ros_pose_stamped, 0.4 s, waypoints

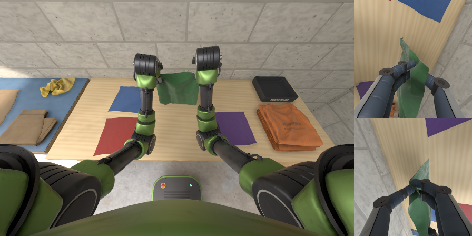R 638 -115 347, 35 0 -94, -93 13 -35, 0, tips 0 -4 141, 12 5 144, -12 5 144. L 640 97 314, 32 -11 -94, 94 13 31, 0, tips 0 4 145, 12 -3 146, -12 -3 147. Base. Head 0 58. Camera 104 0 771, 53 0 -85, 0 -100 0
right_pose: {position: {x: 0.6383, y: -0.1149, z: 0.3471}, orientation: {x: -0.648, y: 0.741, z: -0.119, w: 0.133}}
right_gripper: {position: 0.0000}
right_thumb: {thumb_x: 0.0000, thumb_y: -0.0040, thumb_z: 0.1414}
right_index: {index_x: 0.0115, index_y: 0.0054, index_z: 0.1437}
right_middle: {middle_x: -0.0115, middle_y: 0.0053, middle_z: 0.1438}
left_pose: {position: {x: 0.6398, y: 0.0965, z: 0.3136}, orientation: {x: 0.658, y: 0.733, z: 0.066, w: 0.159}}
left_gripper: {position: 0.0000}
left_thumb: {thumb_x: 0.0000, thumb_y: 0.0035, thumb_z: 0.1449}
left_index: {index_x: 0.0115, index_y: -0.0026, index_z: 0.1464}
left_middle: {middle_x: -0.0115, middle_y: -0.0034, middle_z: 0.1472}
base: {forward: 0.0000, left: 0.0000, turn_left: 0.000}
head: {pan: 0.000, tilt: 1.011}

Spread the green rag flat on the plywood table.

right_pose: {position: {x: 0.6394, y: -0.1180, z: 0.3423}, orientation: {x: -0.648, y: 0.741, z: -0.116, w: 0.130}}
right_thumb: {thumb_x: 0.0000, thumb_y: 0.0107, thumb_z: 0.1333}
right_index: {index_x: 0.0115, index_y: -0.0069, index_z: 0.1378}
right_middle: {middle_x: -0.0115, middle_y: -0.0075, middle_z: 0.1375}
left_pose: {position: {x: 0.6414, y: 0.0959, z: 0.3350}, orientation: {x: 0.656, y: 0.734, z: 0.114, w: 0.131}}
left_thumb: {thumb_x: 0.0000, thumb_y: -0.0207, thumb_z: 0.1300}
left_index: {index_x: 0.0115, index_y: 0.0178, index_z: 0.1354}
left_middle: {middle_x: -0.0115, middle_y: 0.0175, middle_z: 0.1358}
